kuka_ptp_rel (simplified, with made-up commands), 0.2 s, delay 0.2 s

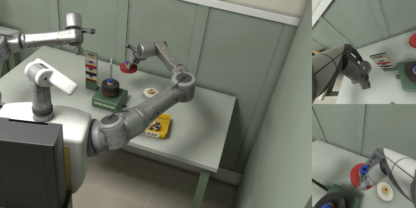R joints 80 62 -72 72 -89 46 -134, 789 -218 926, 7 45 -89, 99 -15 0, 16, tips 16 28 122, 18 72 123, 7 49 68, -11 47 60. L joints 94 38 -64 99 63 -99 86, 704 28 1029, 0 0 -100, -98 -20 0, 26, tips 15 -20 122, 17 -77 124, 7 -49 68, -11 -47 60. Torso joints 558. Base. Camera -850 -347 1929, 80 -2 -60, 5 -99 10

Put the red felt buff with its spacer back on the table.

R: PTP_REL {A1 -1.99, A2 -2.12, A3 -1.97, A4 -1.79, A5 -5.63, A6 -2.77, A7 7.24}
R: GRIP(1.2)
L: GRIP(11.7)
